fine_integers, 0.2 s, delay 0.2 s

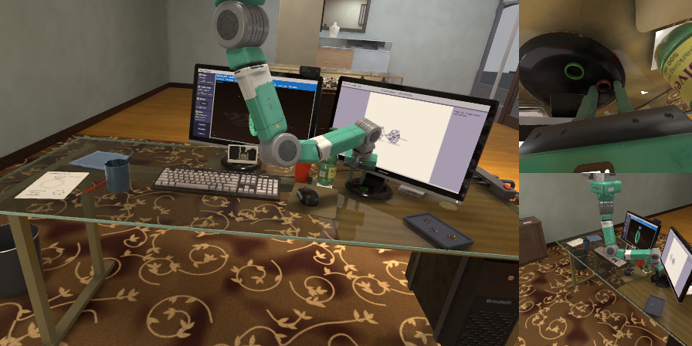R -446 -205 28, -8 -31 -95, 96 -26 1, 30. Base. Camera -103 968 528, 2 -92 -40, -100 -5 7
-44596,-20536,2792,23174,17676,-3724,2997,0,0,0

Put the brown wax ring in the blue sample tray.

-44794,-20512,2593,23197,17730,-3805,2427,0,-16,0
